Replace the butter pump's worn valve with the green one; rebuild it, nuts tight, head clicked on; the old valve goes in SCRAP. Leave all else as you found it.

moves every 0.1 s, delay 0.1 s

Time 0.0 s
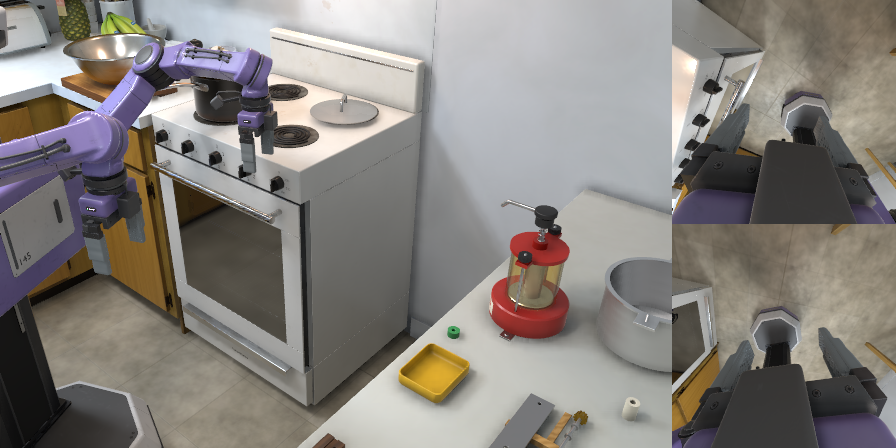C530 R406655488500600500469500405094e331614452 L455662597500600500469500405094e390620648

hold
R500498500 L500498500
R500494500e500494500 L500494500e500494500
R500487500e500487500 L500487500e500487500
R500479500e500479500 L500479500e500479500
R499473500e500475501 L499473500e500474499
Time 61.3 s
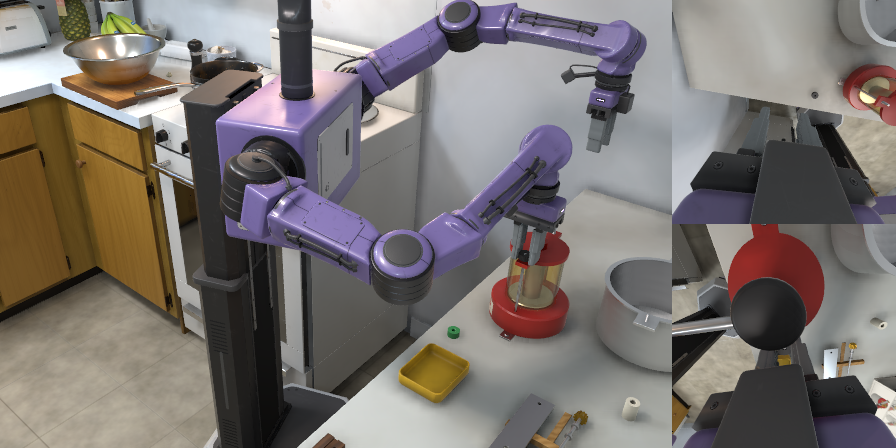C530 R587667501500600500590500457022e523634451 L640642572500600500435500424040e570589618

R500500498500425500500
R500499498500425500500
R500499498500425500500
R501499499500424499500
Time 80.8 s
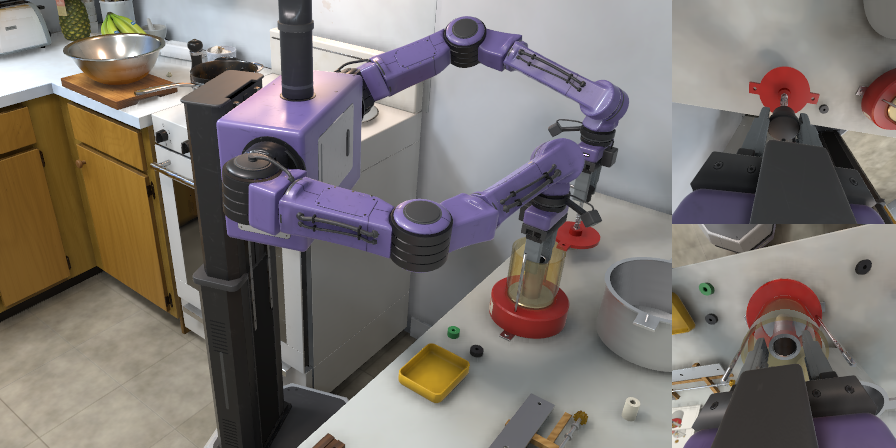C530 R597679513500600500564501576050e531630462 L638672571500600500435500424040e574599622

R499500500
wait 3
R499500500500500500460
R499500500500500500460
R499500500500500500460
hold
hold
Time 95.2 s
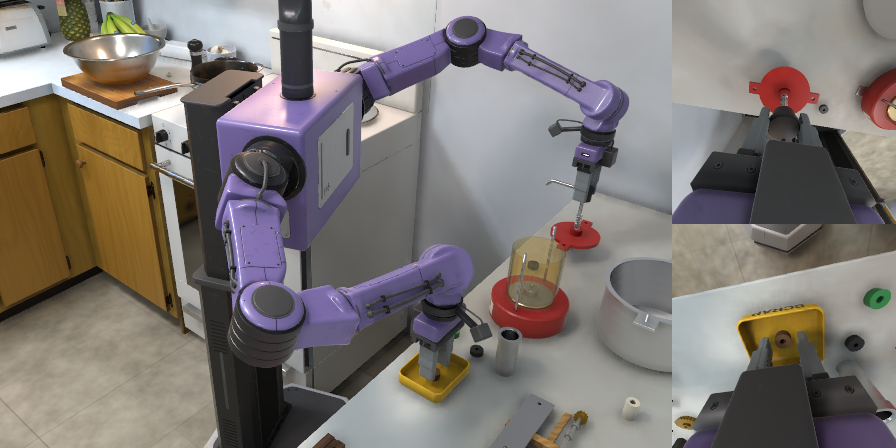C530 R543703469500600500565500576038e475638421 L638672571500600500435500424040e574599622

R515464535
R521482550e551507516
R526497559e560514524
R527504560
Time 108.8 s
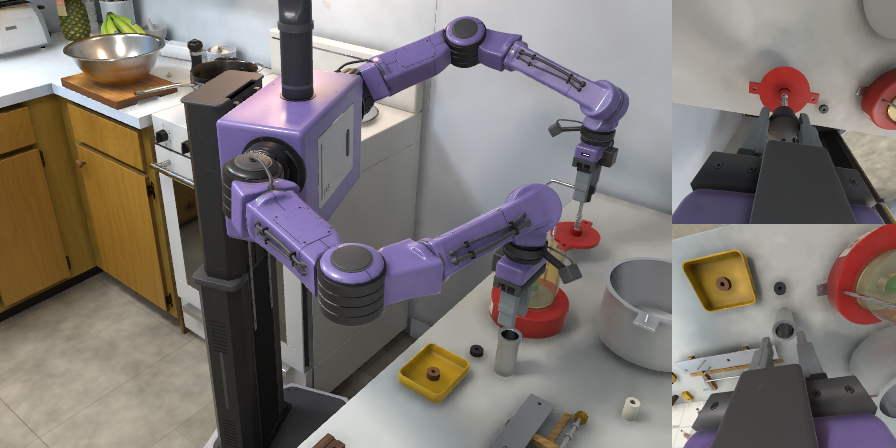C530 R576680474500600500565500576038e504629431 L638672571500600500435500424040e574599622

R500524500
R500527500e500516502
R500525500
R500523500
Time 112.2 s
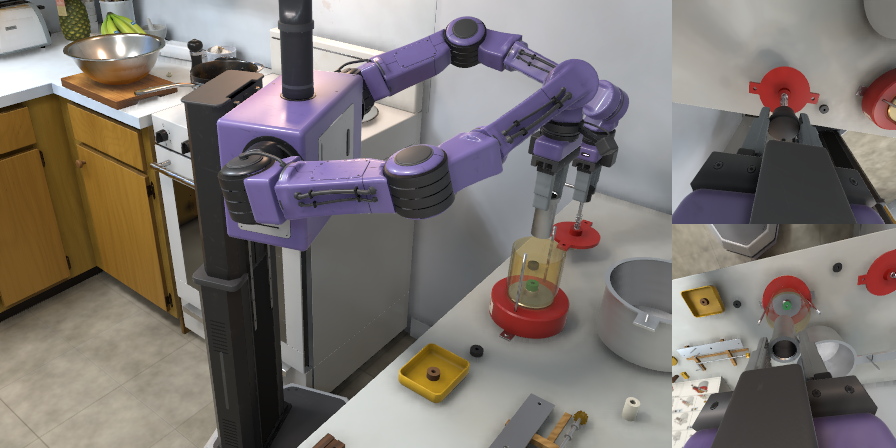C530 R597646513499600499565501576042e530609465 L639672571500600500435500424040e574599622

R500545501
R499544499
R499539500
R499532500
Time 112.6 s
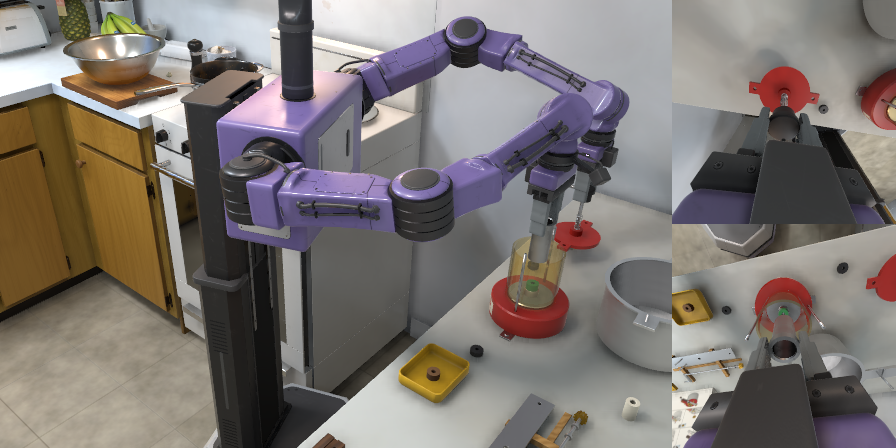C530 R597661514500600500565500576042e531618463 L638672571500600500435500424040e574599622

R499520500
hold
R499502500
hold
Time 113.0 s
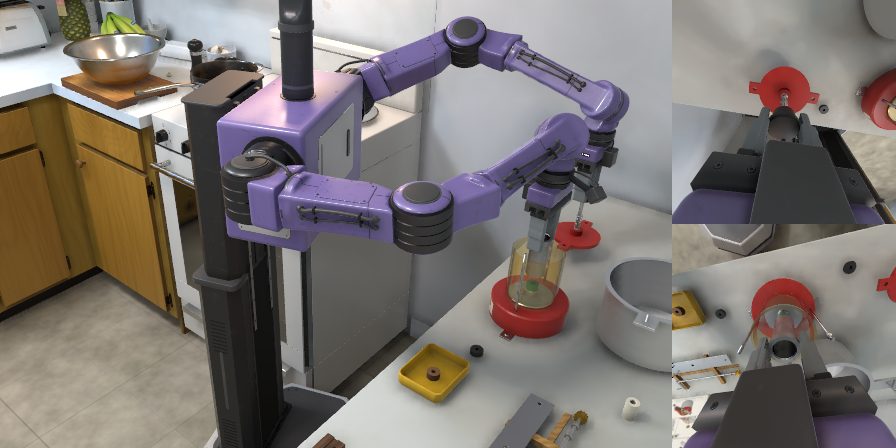C530 R597666514500600500565500576042e531622463 L638672571500600500435500424040e574599622

R499499500
hold
hold
hold
R498498500
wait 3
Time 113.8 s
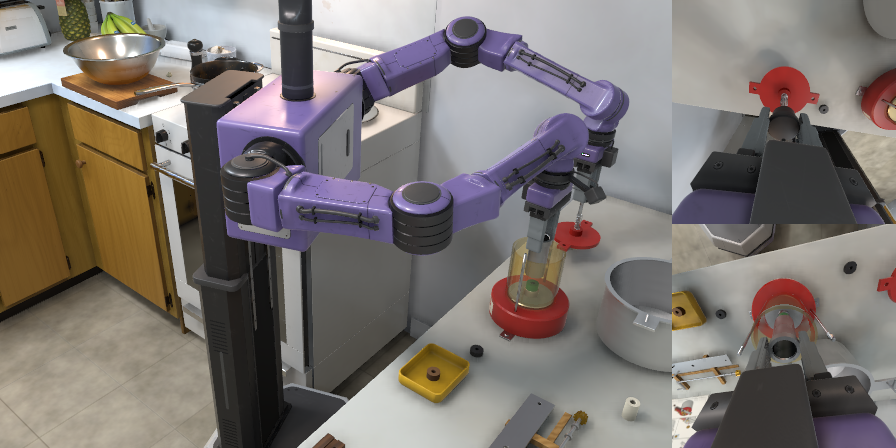C530 R597666514500600500565500576042e531622462 L638672571500600500435500424040e574599622

R500504499
R500510499
R500518499
R499522499
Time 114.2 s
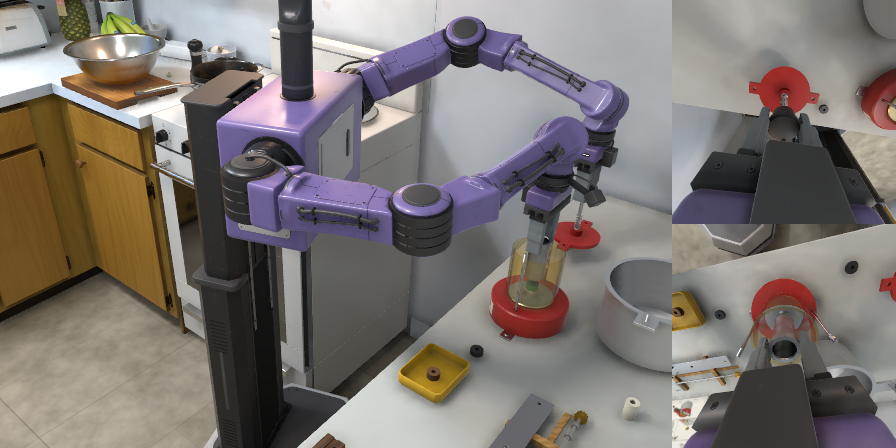C530 R597669513500600500565500576042e531623462 L638672571500600500435500424040e574599622

R499522499e499518499
R499519500e499514499
R499515500e500511500
R499513500
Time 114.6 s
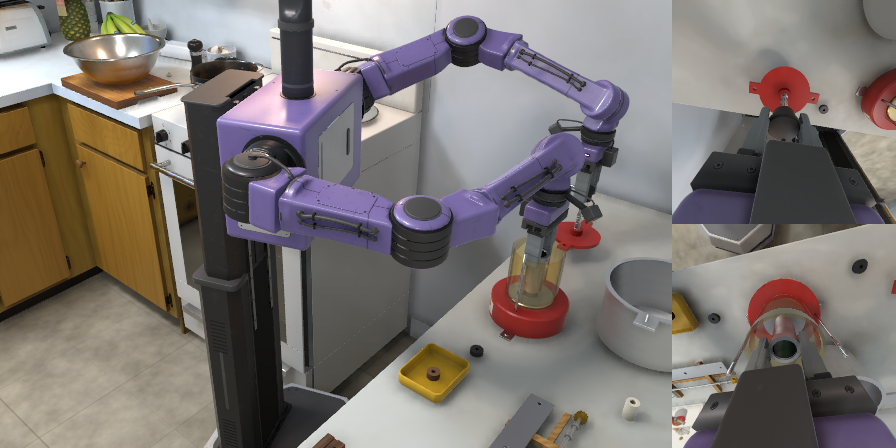C530 R597677513500600500565500576042e531628462 L638672571500600500435500424040e574599622

R499508500
hold
hold
hold
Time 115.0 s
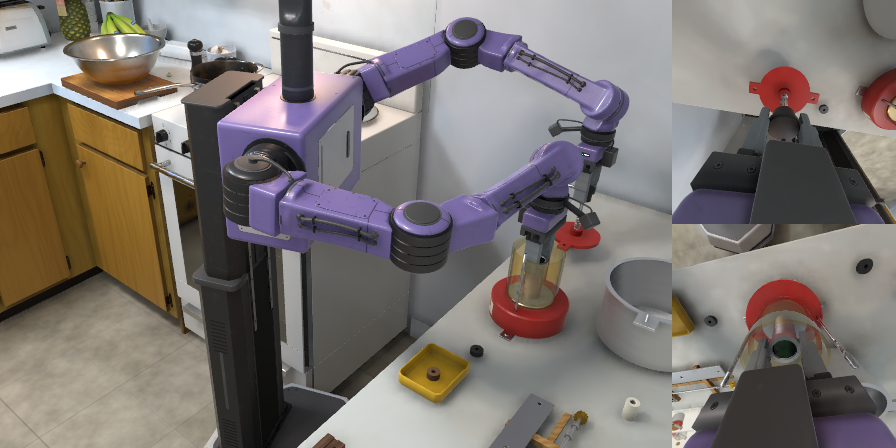C530 R597679513500600500565500576042e531630462 L638671571500600500435500424040e574599622

hold
R500500500500500500510
R500500500500500500508
hold
hold
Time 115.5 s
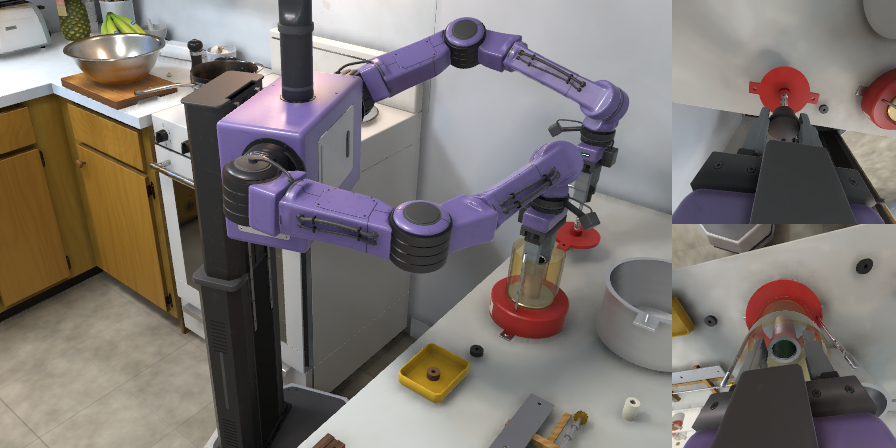C530 R597679513500600500565500576050e531630462 L638672571500600500435500424040e574600622

R499494500 L500492500
R499483500 L500481500
R499469500 L499465500
R499455500 L499449500
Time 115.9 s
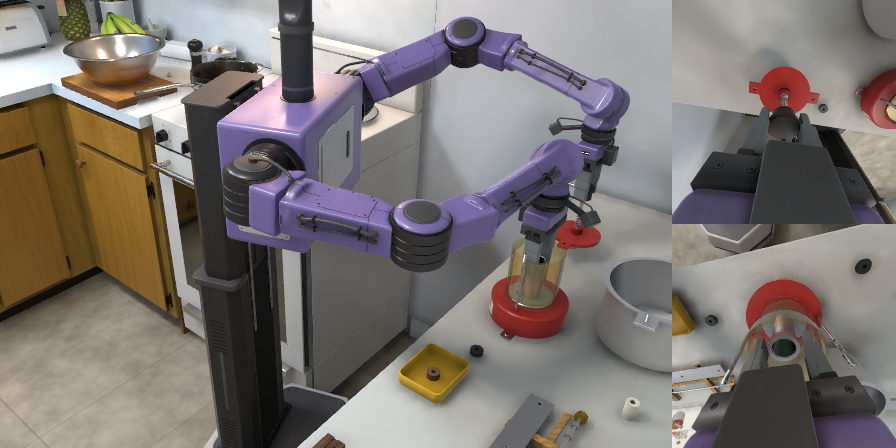C530 R597676513500600500565500576050e531627462 L639669571500600500435500424040e573598622

R496447497 L499437500
R491446492 L499431500e492478494
R481457482 L498431498
R468474470 L496432494
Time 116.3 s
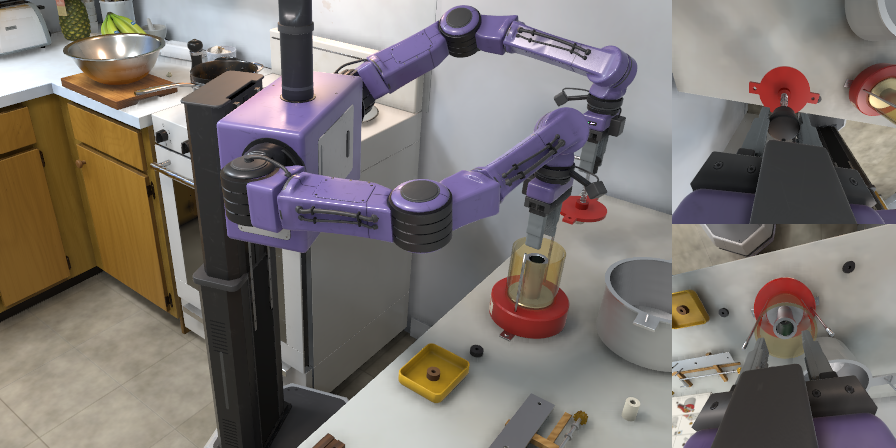C530 R595659512500600500565500576050e529617460 L638648571500600500435500424040e570590620

R458490461 L490436485
R452498455e464506447 L482442474
R451504454e461510450 L474455462
R452511455e457513453 L467470453
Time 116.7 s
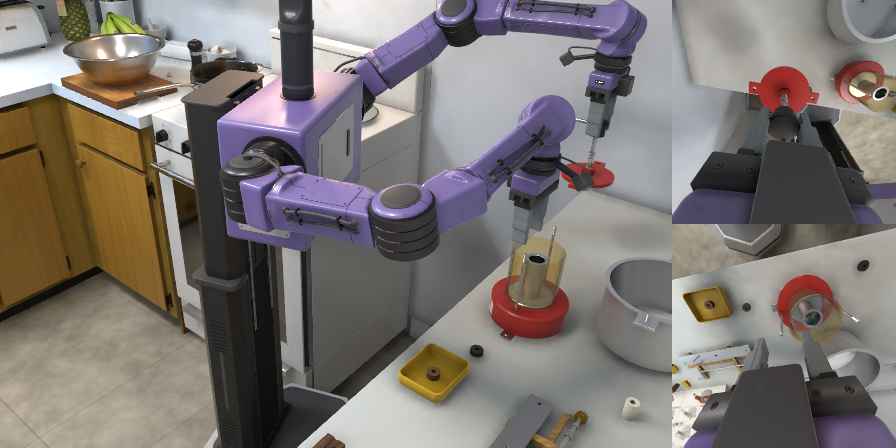C530 R582655500501600500565500576050e518618443 L635627566500600500435500424040e566583614

R457523461e459518460 L464484448
R465538468 L462493445e492488480
R475551477 L462497444e493489478
R485561487 L461500444e493492475
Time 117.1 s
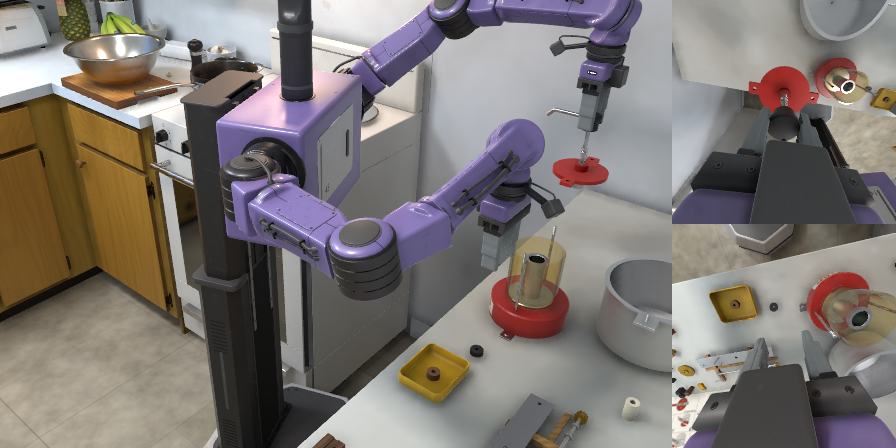C530 R568663487500600500566500576050e505625431 L622622548500600500435500424040e563578606

R493563494 L461500444
R497564498 L461500444
R499557500 L461499444
R499546500 L462500444
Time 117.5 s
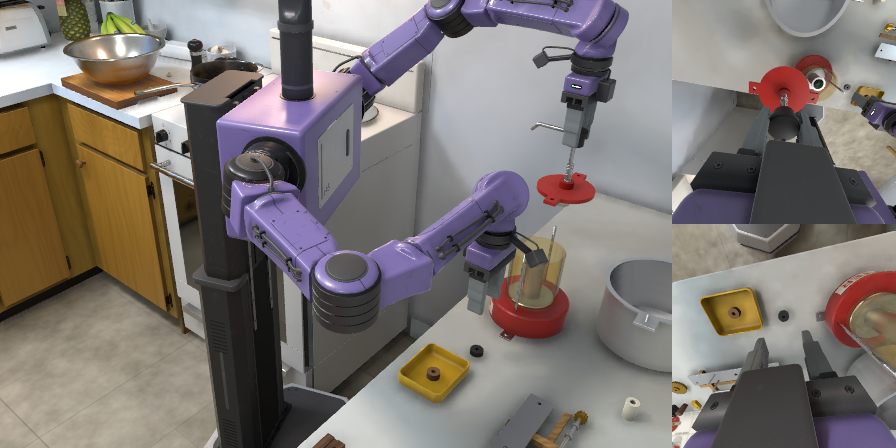C530 R565685485499600500565500576050e502635430 L609622530500600500435500424040e560575596

R499531500 L466506452e492501469
R499516500 L475516465
L486524480
L494526492
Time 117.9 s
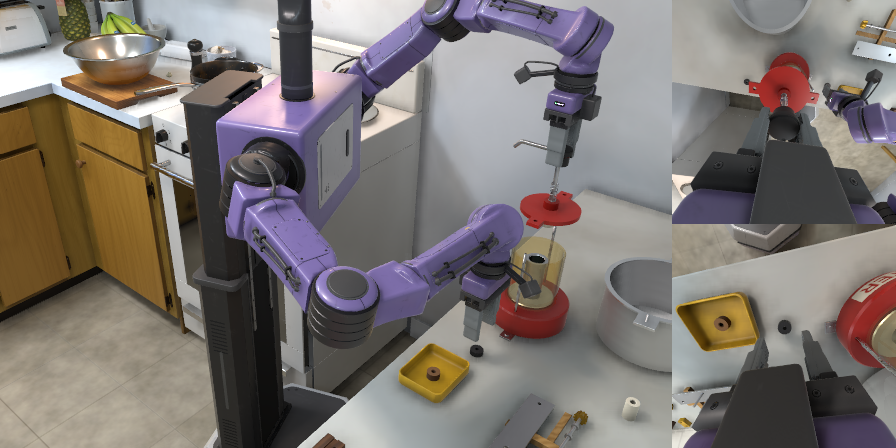C530 R565695484500600500565500576050e501639431 L599624515500600500435501424040e557576588

L498522499
hold
hold
hold
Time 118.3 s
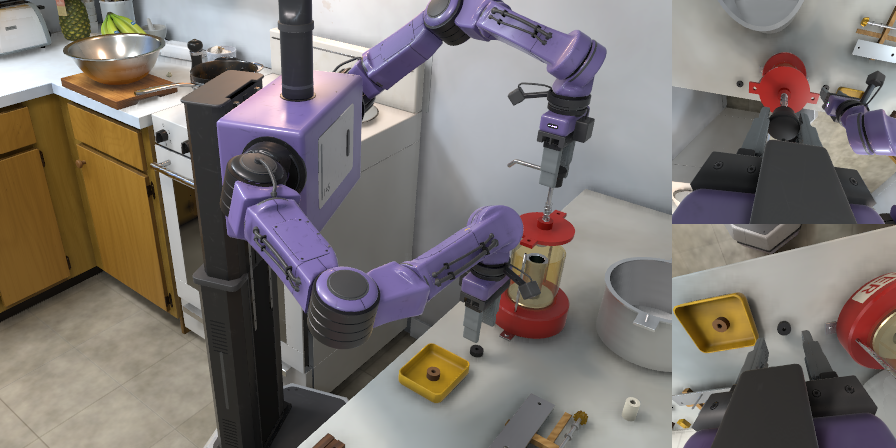C530 R565695485500600500565500576050e501639431 L597632513500600500435500424040e559577588

hold
hold
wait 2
R501500501
hold
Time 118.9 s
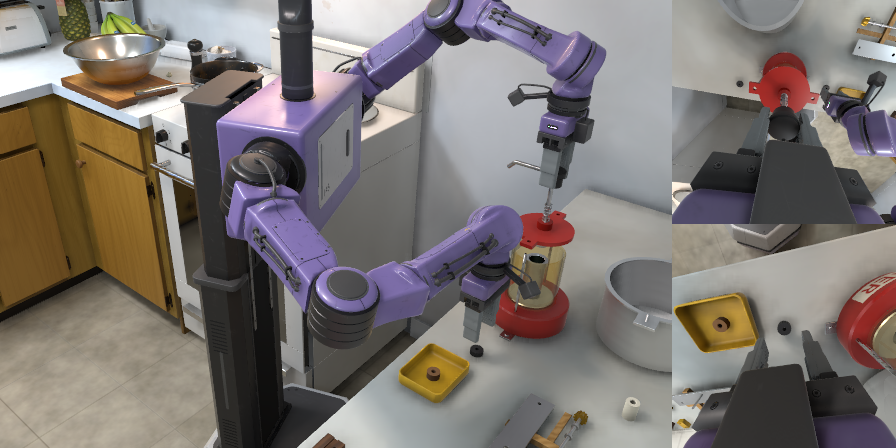C530 R565695485500600500565500576050e501639431 L597632513500600500435500424040e559577588

hold
hold
hold
R499507500500500500490 L499503500
R499515500 L498508501
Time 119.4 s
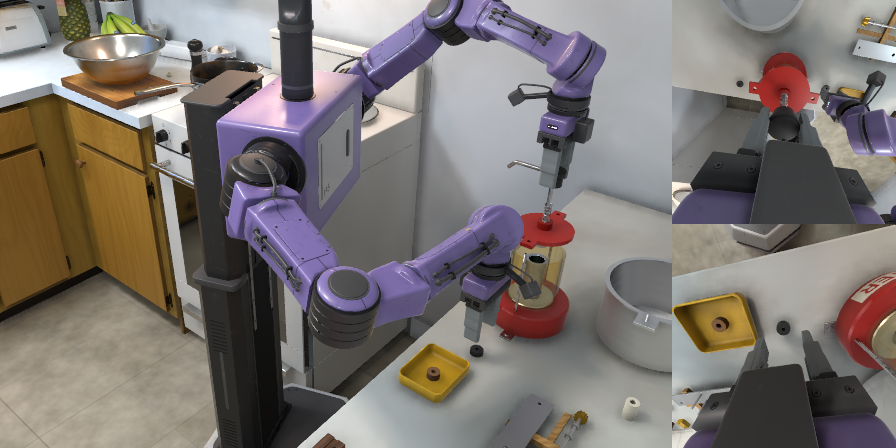C530 R566695485500600500565500576050e501639431 L597632513500600500435500424040e559577588

R499523499 L498513501
R499525499 L499514501
R499523500 L500515501
R499520500 L499515500
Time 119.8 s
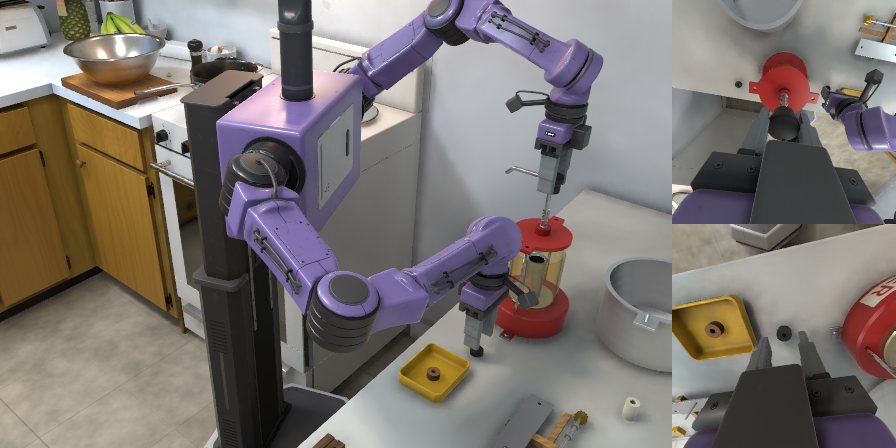C530 R565702484499600500565500576040e501642431 L597637513500600500435500424040e559577588

R499517500 L499515500
R500514500 L499515501e506506502
R500509500 L500516501e507506502
L500518501
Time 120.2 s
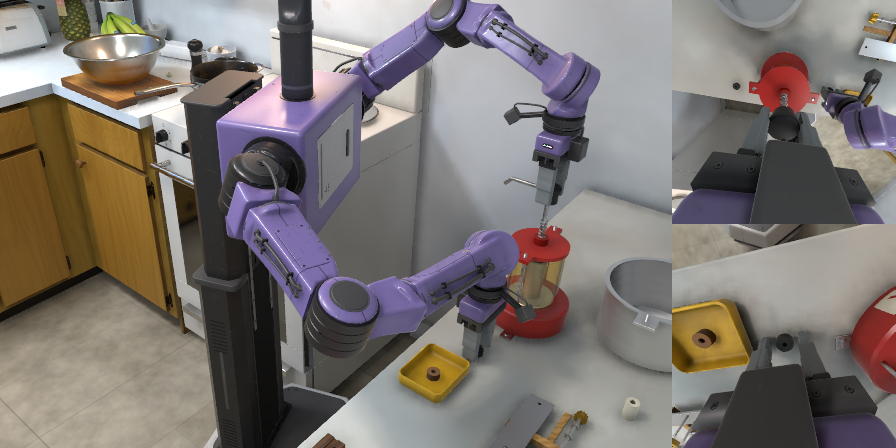C530 R565708484499600500565500576040e501645432 L597642513500600500435500424040e561579589

R500501500 L499520500
L499523500
L499522500
L500519500
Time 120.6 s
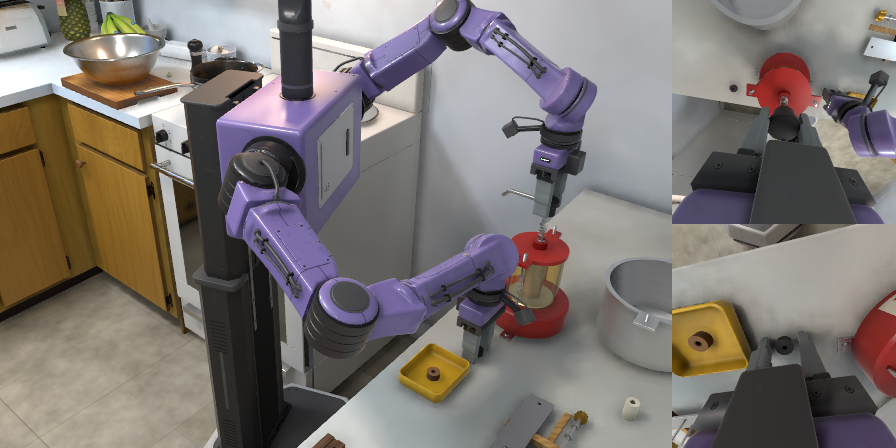C530 R565709484500600500565500576040e500645432 L597649513500600500435500424040e563581589

L500512500
hold
hold
hold
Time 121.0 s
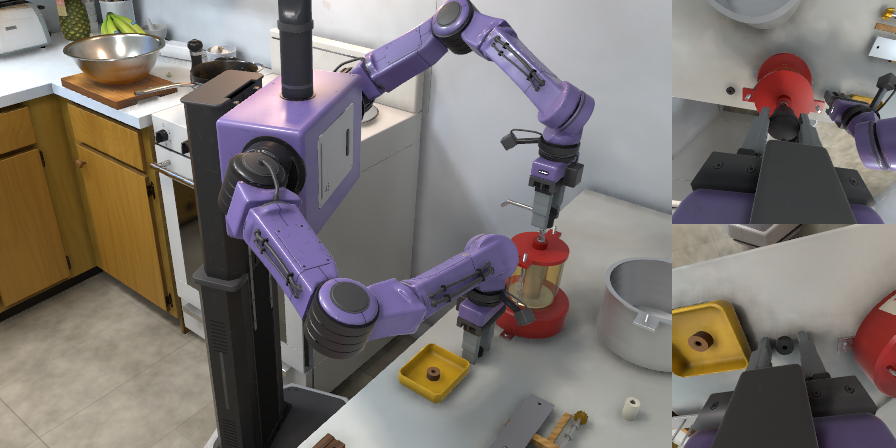C530 R565709484500600500565500576040e500645432 L597653513500600500435500424040e563582588

R500500500500500500460 L500501500500501500520
hold
hold
hold
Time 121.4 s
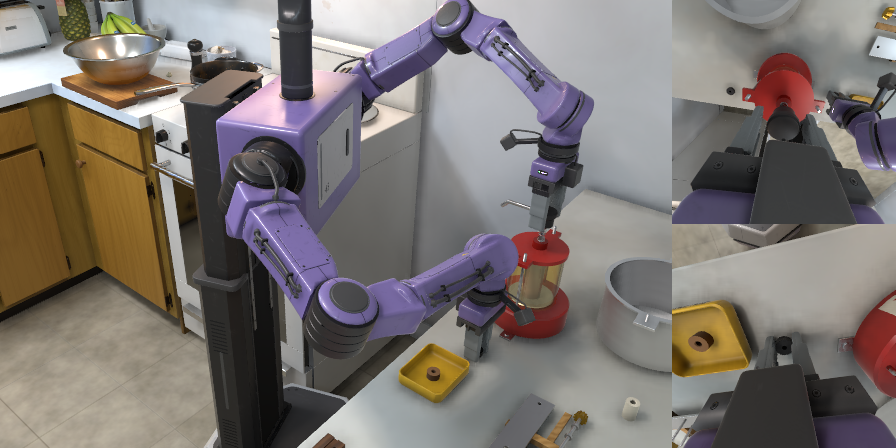C530 R565709484500600500565500576024e500645432 L597654513500600500434500425060e563582588

R500494501500494500500 L499493501
R500483501500483500500 L499481501
R500467501500468500500e503480496 L501468504
R500451500500454500500e502472494 L504459511
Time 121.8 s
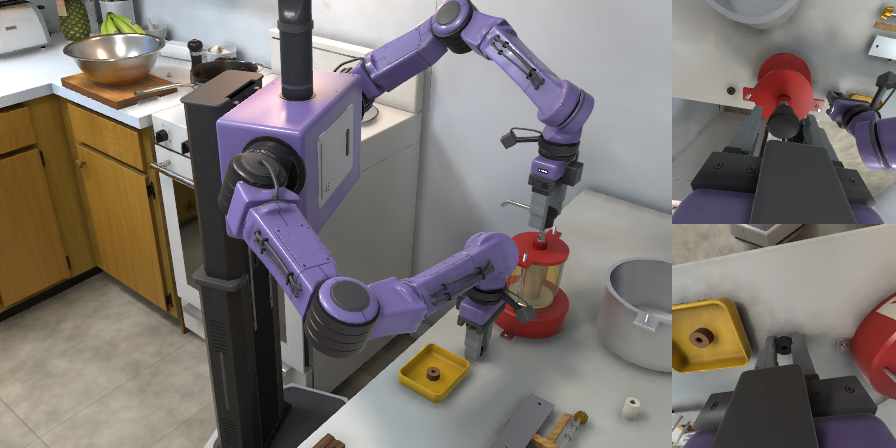C530 R565706485500600500557500582024e501641431 L597650513500600500434500425060e562580589

R500440500500443500500 L508462525
R500434501500437500500 L514477544e501492537
R500433501500435500500 L519491558e504496548
R500433502500435501500 L522500566e504500553
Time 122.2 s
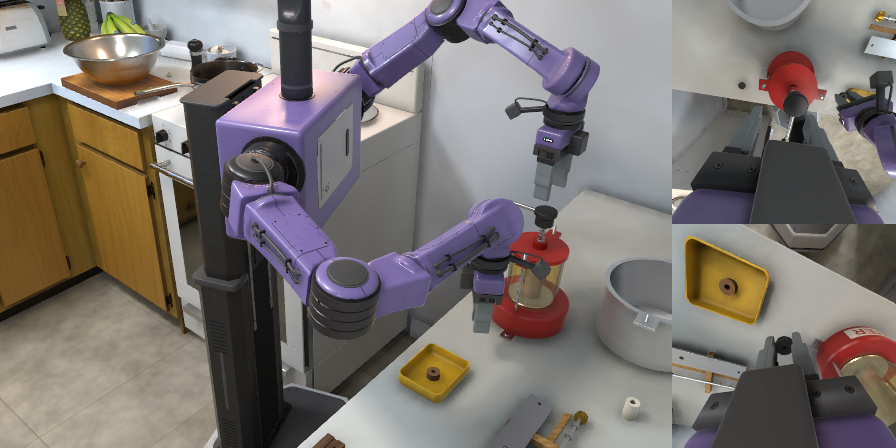C530 R565686484501600500495500600024e502628430 L600639522501600500434500425060e562577600

R500433501500435501500 L522505567500499501500e502502552
R500433500500435501500 L521512565e502506550
R502436502500435500500 L518525557e504512544
R506441505500435500500 L514541546501500500500e507517535
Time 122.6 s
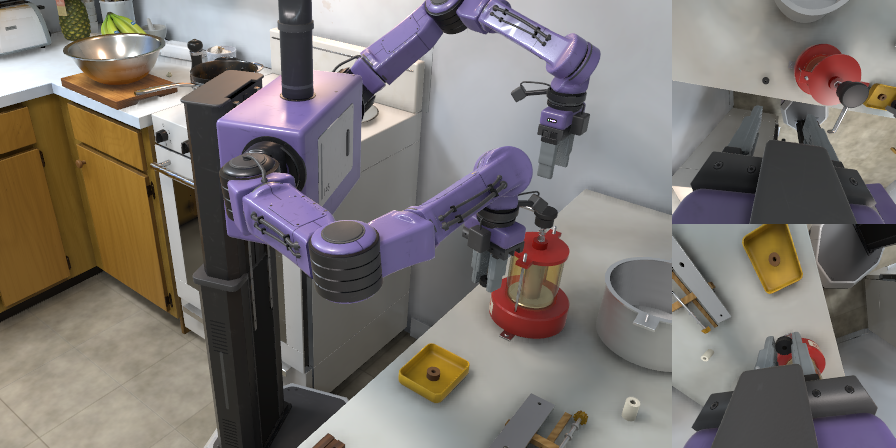C530 R565663485500600500427500569024e502614431 L608641545500600499435499424060e563578617

R515452512500434500500 L510555531e510521523
R525465520500434501500 L506564517e513522511
R535479528500434501500 L503568506e515523502
R544490535500435500500 L501570501e517524496
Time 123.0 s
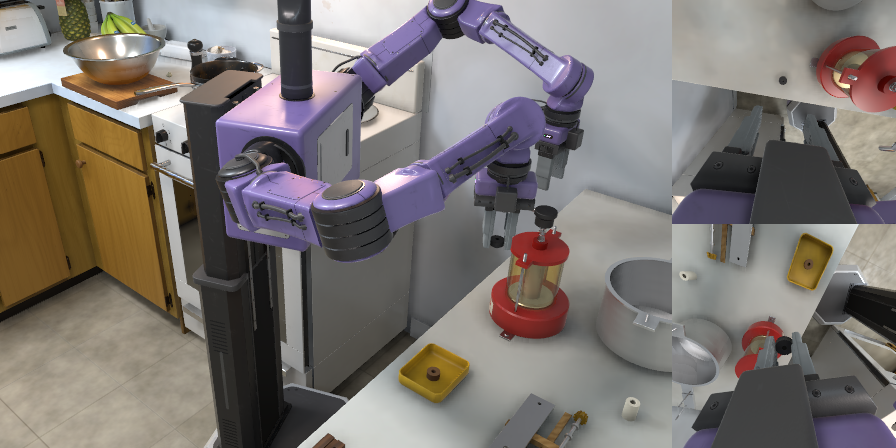C530 R571647489499600500400499499024e508603438 L611660555500600500434500424060e567586623

R544501535501438499500 L500570500e517526493
R536512529501443499500 L499569500e516526491
R523521519501451499500 L499562500e514525491
R511525509500461499500 L499550499e511521492
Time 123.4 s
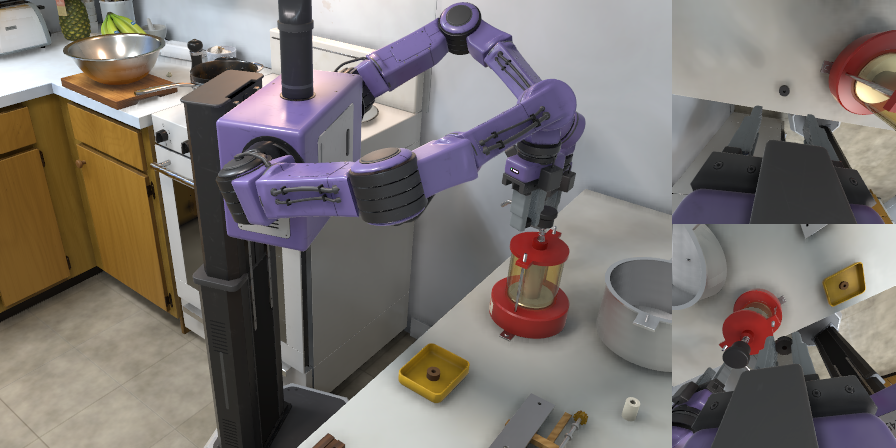C530 R585648500499600500425499434024e519601450 L612684555500600500434500424060e573595620

R504522502500473499500 L499534499e508515494
R500514500500485499500
L500506500
hold
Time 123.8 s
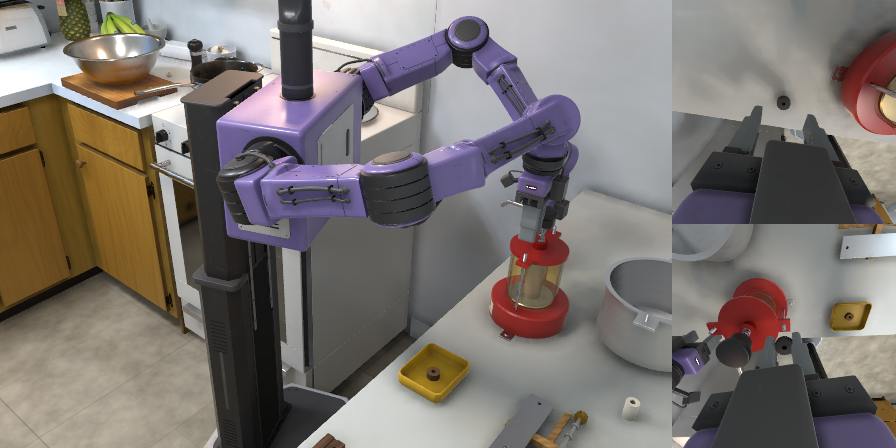C530 R587654501500600500448500415024e520603450 L612695555500600500434500425060e574598618

hold
hold
hold
hold
R500504500500491500500
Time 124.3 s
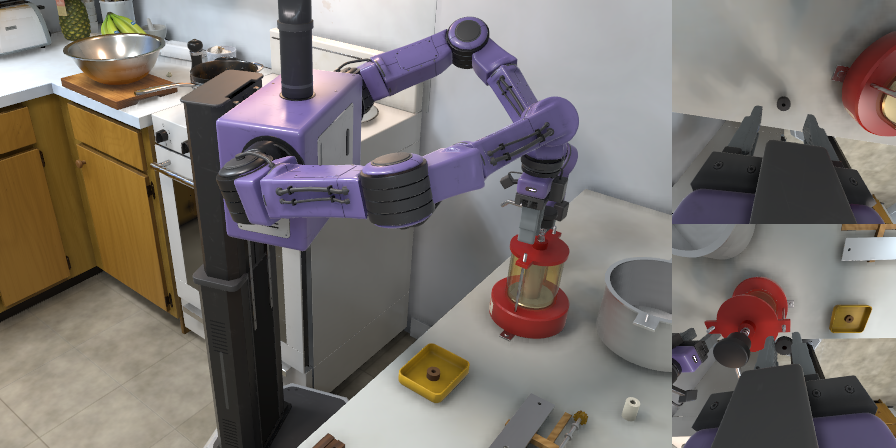C530 R586655501500600500449500414024e520603450 L612695555500600500434500424060e575598618

R500508500500482500500
R500512500500473500500
R501514499500471500500
R500513499500475500500
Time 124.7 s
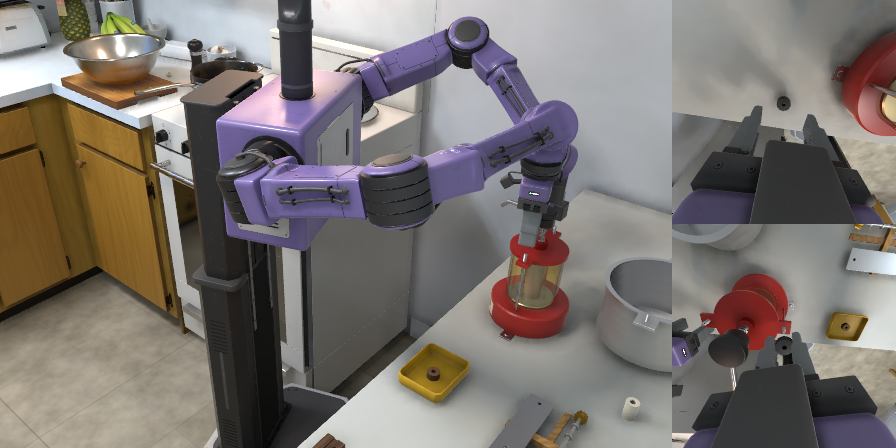C530 R587657501500600500468500405024e520604450 L612695555500600500434500424060e575598618

R500511500500481500500
R499512500
R500513500500495500500
R500515500
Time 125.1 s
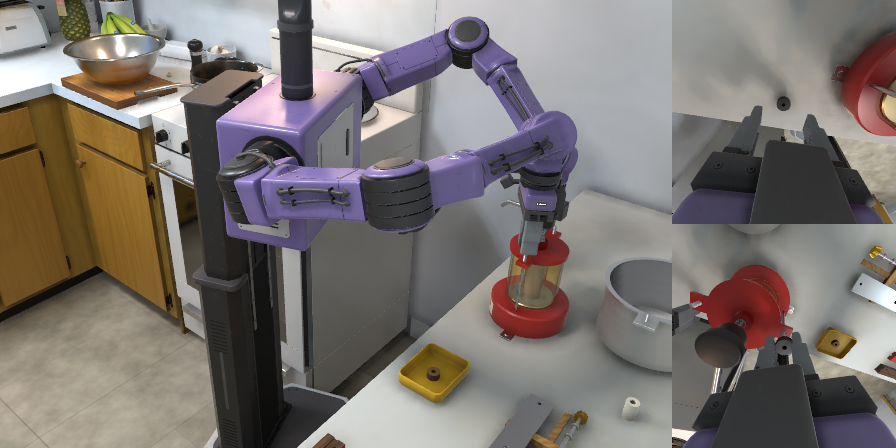C530 R587662501500600500489500401024e520606449 L612695555500600500434500424060e575598618

R500514500
R500511500
hold
hold
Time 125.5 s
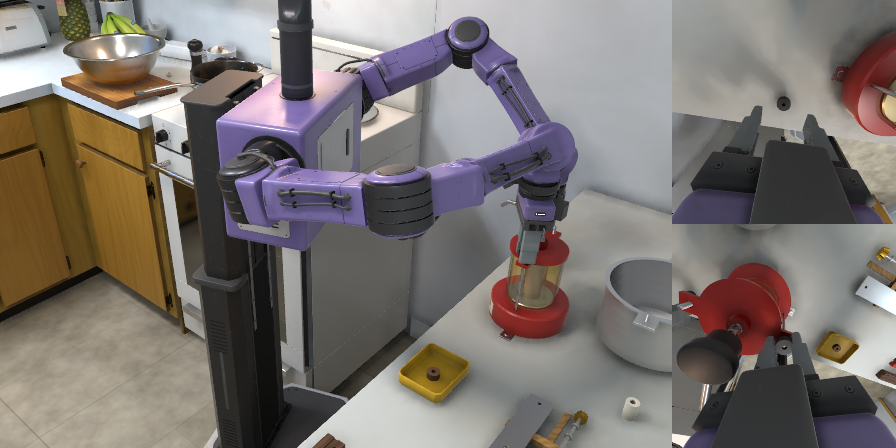C530 R587666501500600500490500401024e521607449 L612695555500600500434500424060e575598618

R500501499500525500500
R500501499500549500500
R500501499500568500500e501510498
R500501499500574500500
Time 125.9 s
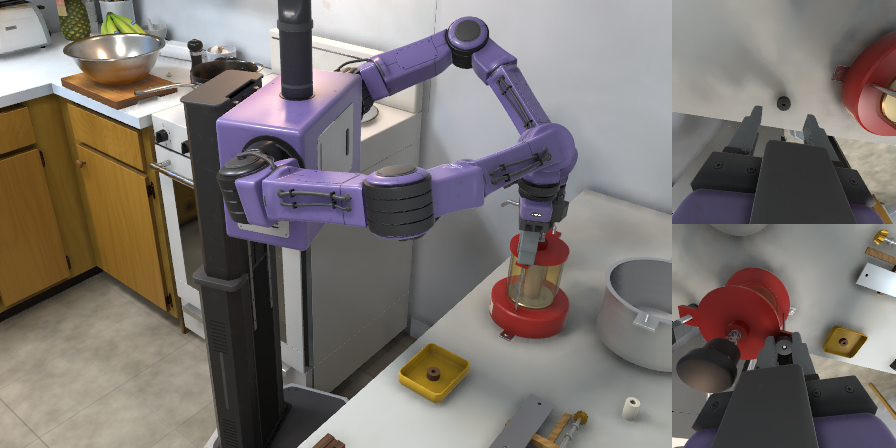C530 R587666501500600500458500409024e521608449 L612695555500600500434500424060e575598618

R500501499500576500500
R500501499500576500500
R500501499500576500500e502514498
R500501499500576500500
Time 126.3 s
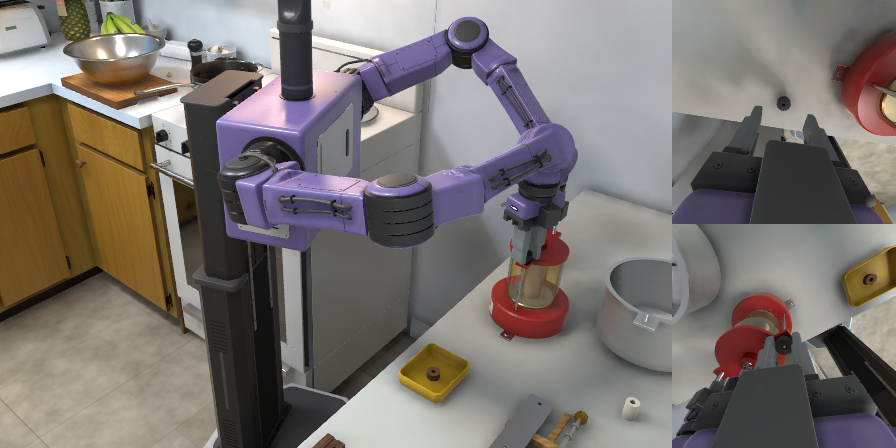C530 R587666501500600500404500473024e521612448 L611695555500600500434500425060e574598618

R500501500500576500500
R501501500500576500500
R501501499500576500500
R501501499500576500500
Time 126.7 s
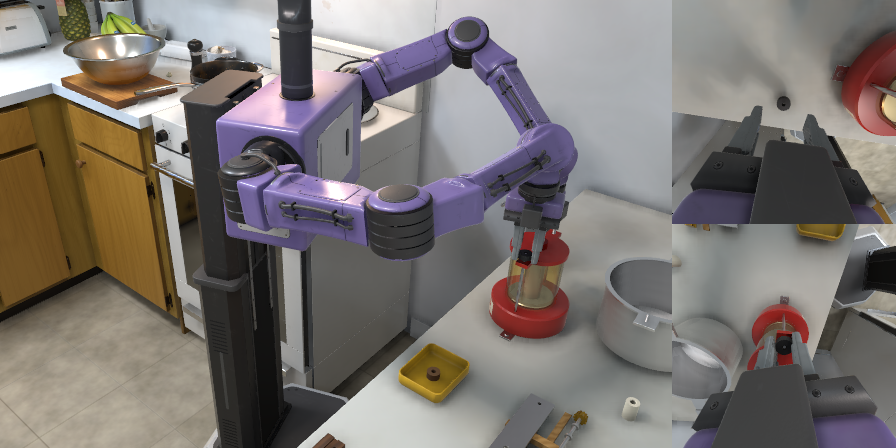C530 R586666501500600500412500548024e522615448 L611695555500600500434500424060e575598618

R501501499500576500500
R501501499500576500500e502515501
R501501499500576500500
R501501499500576500500
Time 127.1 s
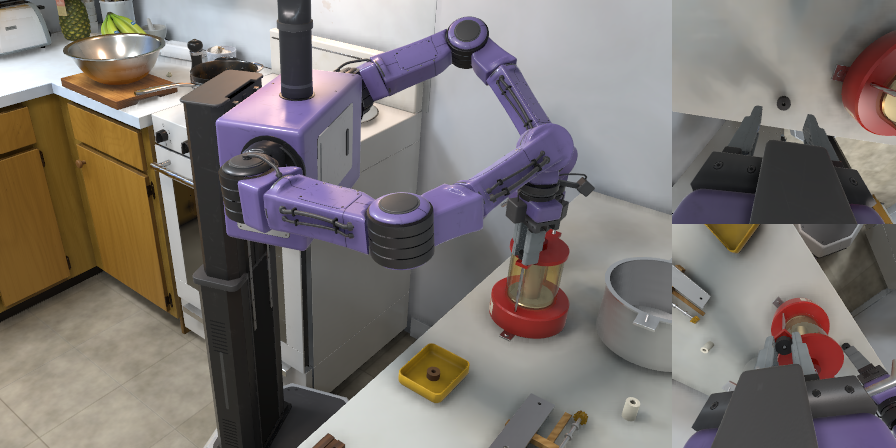C530 R586666501500600500492500600024e522621448 L611695555500600500434500425060e574599618

R501501499500576500500e503517502
R501501499500576500500
R501501498500576500500
R501501498500576500500
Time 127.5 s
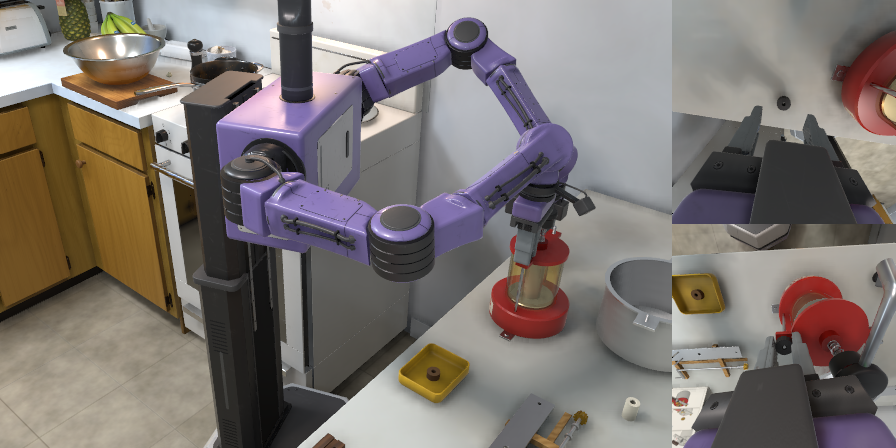C530 R586666501500600500571500570024e523626448 L611695555500600500434500424060e574599618

R501501498500576500500
R501501498500576500500e502519505
R501501498500576500500
R501501498500576500500
